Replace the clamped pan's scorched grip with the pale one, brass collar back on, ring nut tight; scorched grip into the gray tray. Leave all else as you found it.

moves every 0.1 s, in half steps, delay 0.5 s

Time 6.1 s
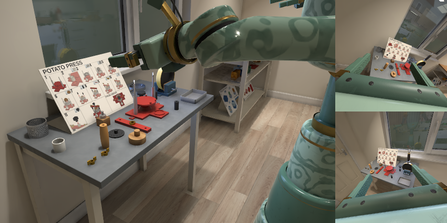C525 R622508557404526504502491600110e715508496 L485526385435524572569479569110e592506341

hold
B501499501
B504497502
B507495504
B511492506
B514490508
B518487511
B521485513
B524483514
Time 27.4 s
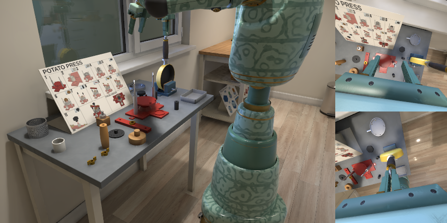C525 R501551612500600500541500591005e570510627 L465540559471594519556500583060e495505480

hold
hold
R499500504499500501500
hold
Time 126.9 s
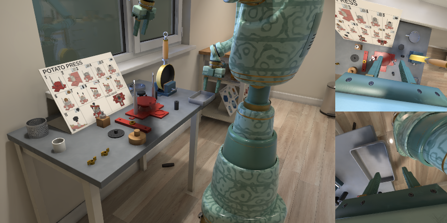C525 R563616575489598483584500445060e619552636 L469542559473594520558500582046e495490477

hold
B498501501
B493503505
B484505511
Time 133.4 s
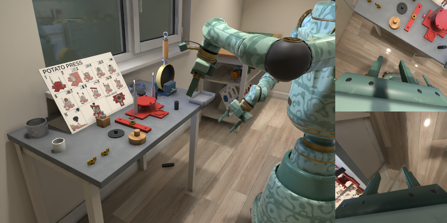C525 R569643523434574511562562452060e649598575 L523578460468594510528500596046e568531388

R511458560536516531500e542508476
R517462550535512524500e539506480
R520466539533510519500e534504482
R518472529529506516500e528504485
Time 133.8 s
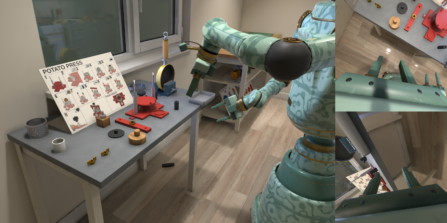C525 R562634540419545538530587462060e658602571 L523577460468594510528499596046e568531388

R516478521523504513500e523502488
R514484513516504510500e515502490
R508490507510502506500e508500494
R505496504505502502500
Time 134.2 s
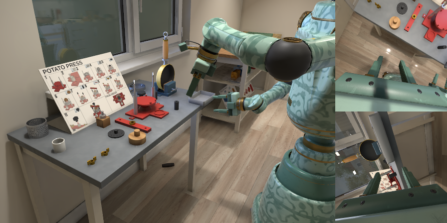C525 R565626552418517554509598484060e666603566 L523578460468594510528500596046e568530388

hold
hold
R499500498
R489512501
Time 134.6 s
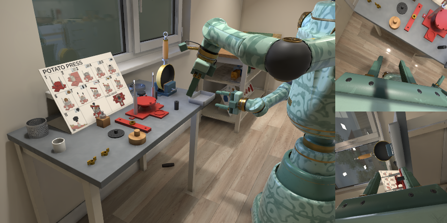C525 R568622556419501558501600498060e670603564 L523577460468594510528500596046e568530388

R479524502
R466538504
R460544505
R462534509500500500500
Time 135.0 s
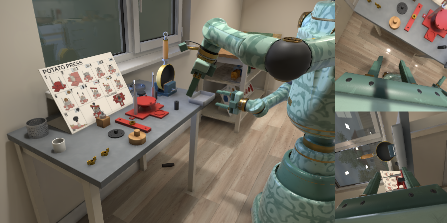C525 R568622556419500559500600500060e670603564 L523578460468594510528500596046e568530388

R468520512
R473508514
R478502514
R481500512
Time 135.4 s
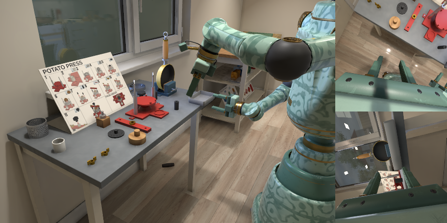C525 R561629557419500559500600500060e663604561 L523578460468594510528500596046e568530388

R482500514500502500500
R481498512
R485498510
R492498506
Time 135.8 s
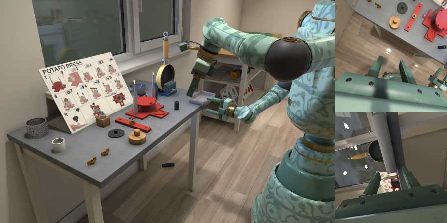C525 R555632560419500559500600500060e657604561 L523578460468594510528500596046e568530388

hold
R500500500
hold
hold
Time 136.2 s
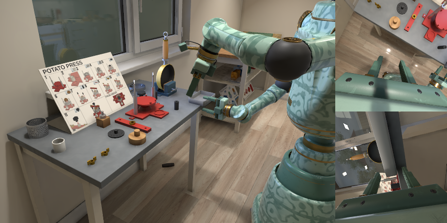C525 R551632563420500560500600500060e654604561 L523578460468594510528500596046e568530388

R499500498
R498502496500500500460
R498502496500500500460
R501500497500500500460
R502500499500498500470
hold
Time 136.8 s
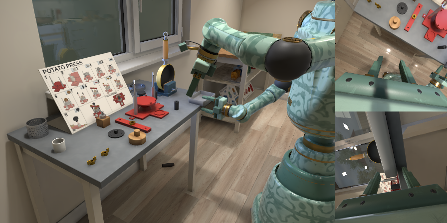C525 R550632563420500560500600500060e654604561 L523578460468594510528500596046e568530388

hold
hold
hold
R500488500
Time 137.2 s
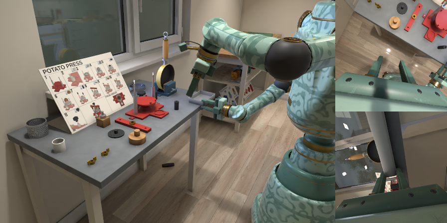C525 R550633562419500559500600500029e653604560 L523578460468594510528500596046e568530388

R500478500
R501474502
R503478501
R502486499
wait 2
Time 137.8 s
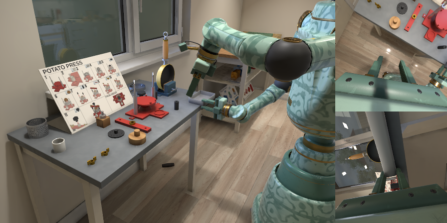C525 R550630562419500559500600500029e654604561 L523578460468594510528500596046e568530388

R500498500
R501498497
R517498489
R535500477
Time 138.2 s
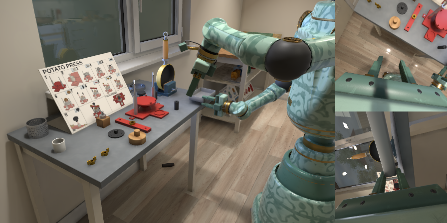C525 R550628562419500559500600500029e655604562 L523578460468594510528500596046e568530388

R557500463
R573498450e552506486
R584500445e557504484
R586504448500500500500e560500482
R580516463497496490500e563494494
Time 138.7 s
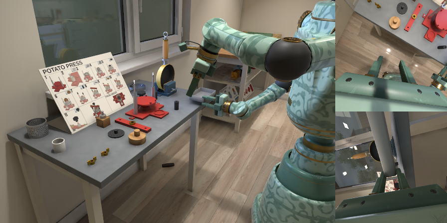C525 R552628561419500559500600500029e658604561 L523578460468594510528500596046e568530388

R569530482494494480500e558490512
R550542505493490474500
R532548522491488471500
R525550530489488467500
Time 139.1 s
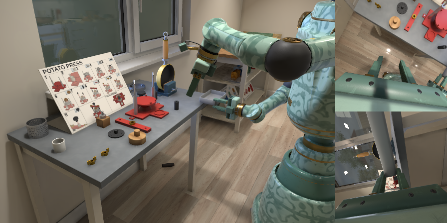C525 R568628550419500559500600500029e670605558 L523578460468594510528500596046e568530388

R525550530488490468500
R525548530488490468500
R525548530490488469500
R525548530490488469500e502476555
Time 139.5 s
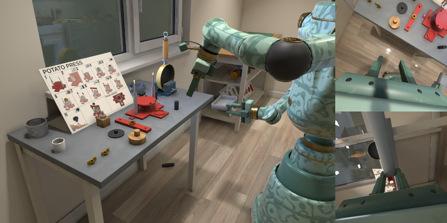C525 R582637549417519552519598494029e681602564 L523578460468594510528500596046e568531388

R527548531489488467500
R527548531489488467500
R527548529489488467500
R527548529489488467500
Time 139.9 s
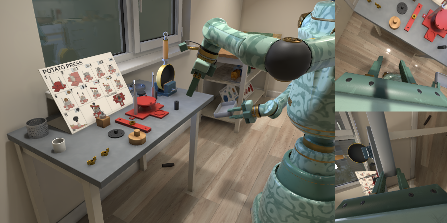C525 R588648555420543543543590489029e684598574 L523578460468594510528499596046e568531388

R529548530489488467500
R529546530489490467500
R531548529489488467500
R536550526489488467500
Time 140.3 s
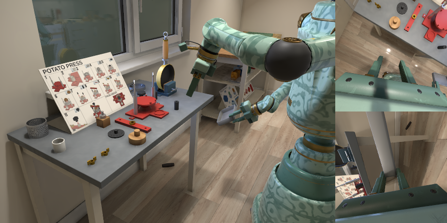C525 R593657561429562533561578487029e683592585 L523578460468594510528500596046e568531388

R544554527489488467500
R554562526492486468500
R566570522493484470500
R574572515496484475500
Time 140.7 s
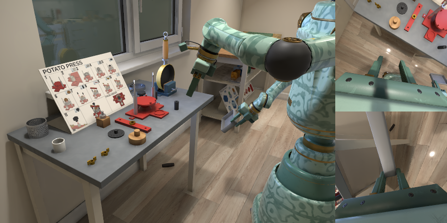C525 R600669568446582520581557488029e679587594 L523578460468594510528500596046e568531388

R576572512498486479500
R581572507501486481500
R582570505502486483500
R583570504501486484500
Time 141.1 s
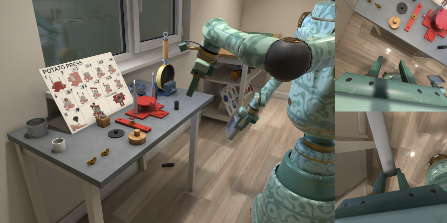C525 R611683573465593509593535494029e675583599 L523578460468594510528500596046e568531388

R582570505501486486500
R582568505503488485500
R581568503503488485500
R576564503501488486500
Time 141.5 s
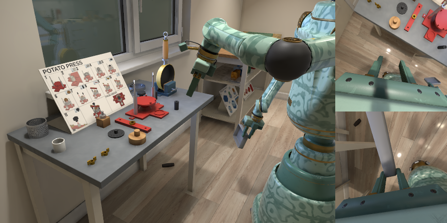C525 R626697575477597505597523503029e674586596 L523578460468594510528500596046e568531388

R567556503502488487500
R551542503502490490500
R537528501501494493500
R519514501
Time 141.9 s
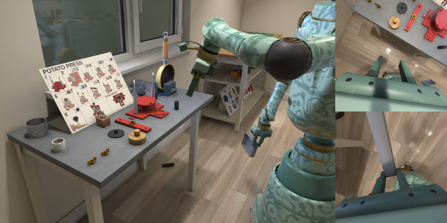C525 R644713576487599504598512513029e673592589 L523578460468594510528500596046e568531388

hold
hold
hold
hold
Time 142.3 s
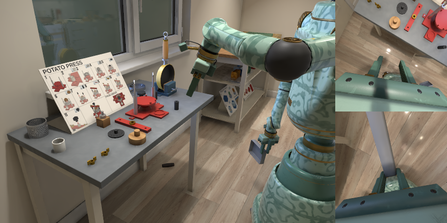C525 R657725576495600504597504522029e670598579 L523578460468594510528500596046e568530388

B499499502
B498496504
B498494506
B497491509
B496488512
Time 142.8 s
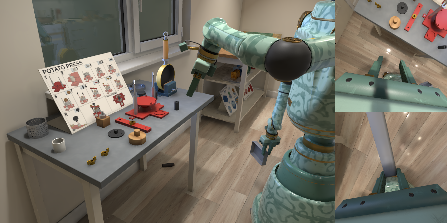C525 R658725576495600504597504522029e670598578 L523578460468594510528500596046e568531388

B495486514
B494483517
B493480520
B492478522
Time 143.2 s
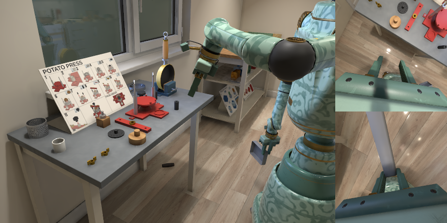C525 R658725578495600504597504524029e670598581 L525578460467594509526499597046e572531388

B491476525
B490473527
B490471529
B489468531
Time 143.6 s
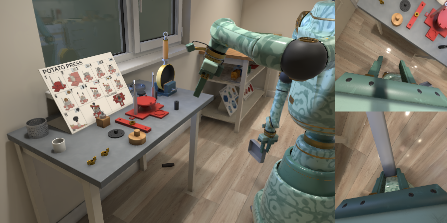C525 R657725585495600504596504529029e669598587 L531578459467594507520499598046e581531390

B488466533
B488465536
B487462538
B487460540
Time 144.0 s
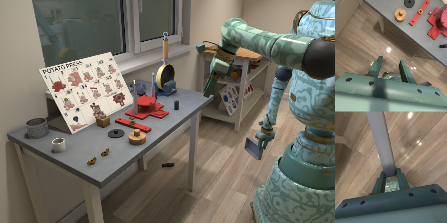C525 R655725593495600503593504536029e667598597 L539578458467594505513499599046e595531394

B486458542
B485457543
B485456544
B485454546
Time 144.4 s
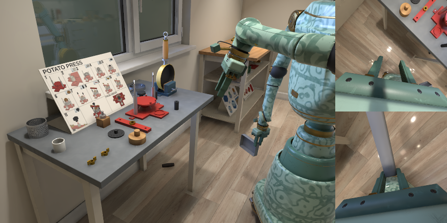C525 R652725605495600503589504546029e663598611 L551578459466594501502499600046e613531400

B485452547
B484451548
B483451549
B483450551
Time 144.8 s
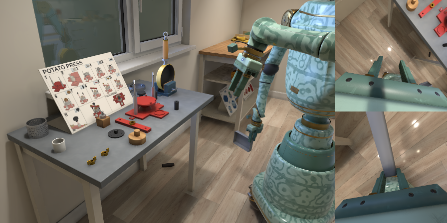C525 R646725619494600502582504557029e656598626 L565577461466594497489499599046e634531411

B484449551
B483447552
B483447553
B483447553
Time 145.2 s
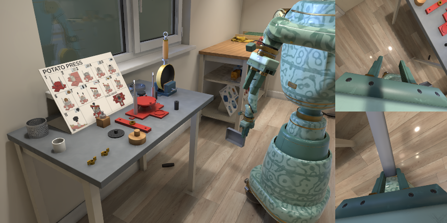C525 R637725634494600501573504568029e647598642 L580578466467594492475500597046e656531426

B482446553
B482446553
B483446554
B483447553
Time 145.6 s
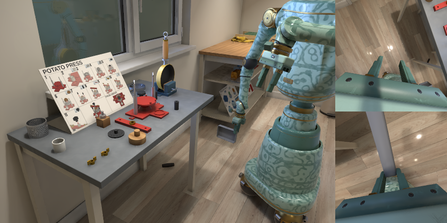C525 R626725648494600500561504579029e633598657 L595577473469594487460500592046e676531446

B483447553
B483447553
B483448552
B483448551
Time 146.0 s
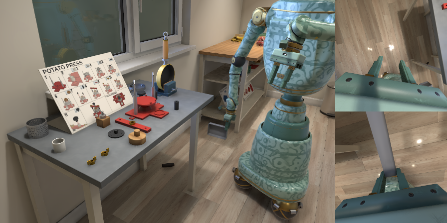C525 R612725661494600499548504588029e618598671 L610577483471594482446500584046e694531469

B483449550
B484450549
B484452548
B484453548
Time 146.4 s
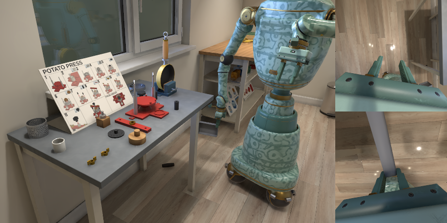C525 R596725671494600498533504594029e600598682 L622577495474594478433500575046e708531494

B485454546
B485455544
B486457543
B486459541
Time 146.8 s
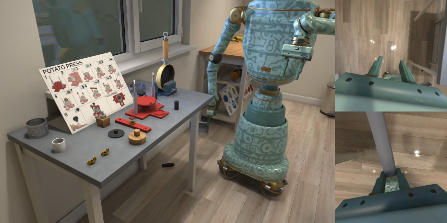C525 R580725678494600497519504598029e582598689 L632577508478594474423500564046e717531520

B487460540
B487462537
B488465535
B489467533
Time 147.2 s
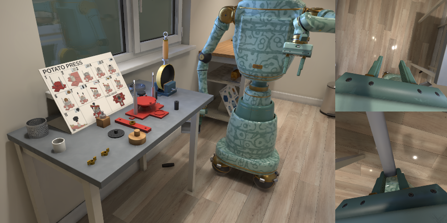C525 R564725682495600497506504600029e566598694 L639577521482594471415500553046e721531544

B489469531
B490471529
B491473527
B491476524
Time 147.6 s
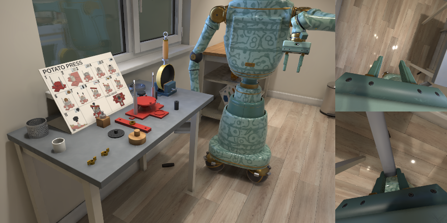C525 R551725684495600496494504600029e551598696 L644577532485594470410500543046e723531565

B492479522
B493481519
B494483517
B495486514
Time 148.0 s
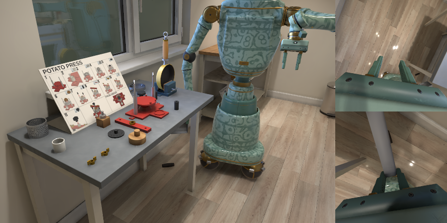C525 R541725684496600496485504599029e539598696 L647577541488594468406500535046e722531581

B496489511
B497491509
B498494506
B499497503
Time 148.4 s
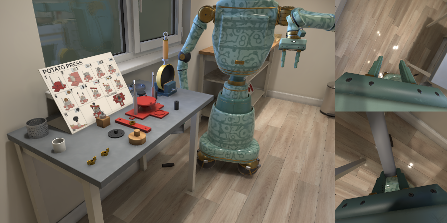C525 R534725684496600495479504598029e532598696 L648577548490594468404500529046e721531592

hold
hold
hold
hold
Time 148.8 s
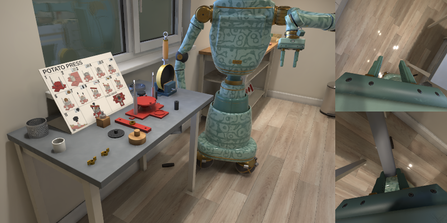C525 R531725684496600495477504597029e528598695 L648577550491594467404500526046e720531597

R491496513505500502500
R482494527511500504500
R471492540515498503500
R466490549518498504500
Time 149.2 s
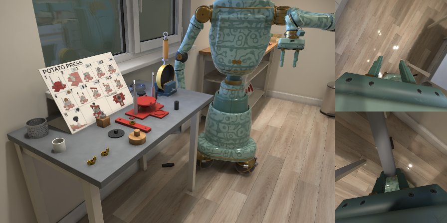C525 R530725683496600495477504597029e528598695 L649578551491594467403500526046e720531597

R470490542516498505500
R478492531513498503500
R490496516507498501500
hold
hold
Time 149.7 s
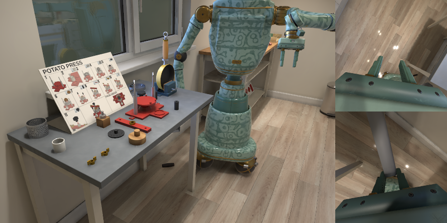C525 R525724691493600505476493597029e524597694 L649578551491594467403500526046e720531597

hold
R501500502 L500502500
R501506502e500508500 L500508500e499510498
R499516503e497516499 L500516500e500520496
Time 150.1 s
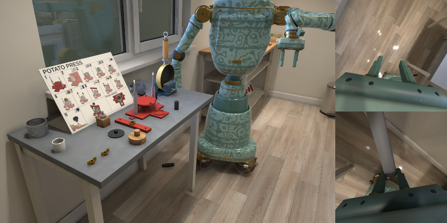C525 R522723695492599511475487596029e523596693 L649578551491594467403500526046e720531597

R500524500e497526499 L500526500e502530495
R500532500e496532500 L500532500e503536492
R499538503501500502500e497540499 L501540502e502544490
R499546503e503546496 L500546500502500499500e502550490
R500552500e513552491 L500554500e502552490
